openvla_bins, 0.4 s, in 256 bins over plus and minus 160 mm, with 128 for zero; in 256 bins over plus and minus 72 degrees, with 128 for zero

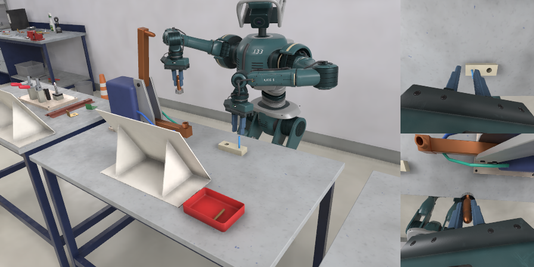R -104 -240 1597, 7 90 43, -93 -10 35, 19. L 153 -13 1342, 0 92 38, -63 -30 72, 30. Base. Camera 710, -6 -90 -44

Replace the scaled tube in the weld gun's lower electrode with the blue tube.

128 128 128 128 128 128 2 137 134 158 133 131 125 69 128 128 128
